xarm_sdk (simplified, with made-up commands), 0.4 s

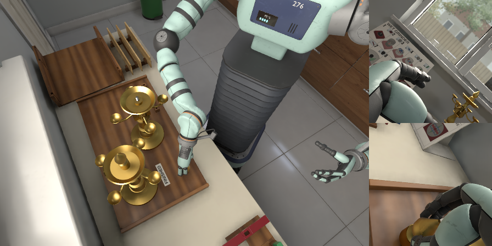R 586 -40 59, -1 7 -100, 98 17 1, 23, tips 13 20 104, 20 55 105, 6 56 105. L 415 292 249, 17 -98 9, -98 -18 -9, 81, tips 13 10 103, 18 -89 104, 3 -89 105. Camera 807 71 829, -43 -24 -87, -53 85 2
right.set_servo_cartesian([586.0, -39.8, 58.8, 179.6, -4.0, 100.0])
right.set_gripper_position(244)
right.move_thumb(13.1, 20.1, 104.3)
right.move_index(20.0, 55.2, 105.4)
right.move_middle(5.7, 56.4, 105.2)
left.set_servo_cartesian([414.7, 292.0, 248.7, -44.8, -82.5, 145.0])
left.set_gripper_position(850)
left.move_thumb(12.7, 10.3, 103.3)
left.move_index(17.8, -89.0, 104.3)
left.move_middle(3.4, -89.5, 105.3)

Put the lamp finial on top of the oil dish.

right.set_servo_cartesian([584.3, -43.9, 110.5, 179.7, -4.2, 100.9])
right.set_gripper_position(90)
right.move_thumb(13.1, 30.2, 102.3)
right.move_index(19.0, 51.3, 104.4)
right.move_middle(4.7, 51.5, 103.2)
left.set_servo_cartesian([415.0, 292.0, 248.6, -45.1, -82.5, 145.2])
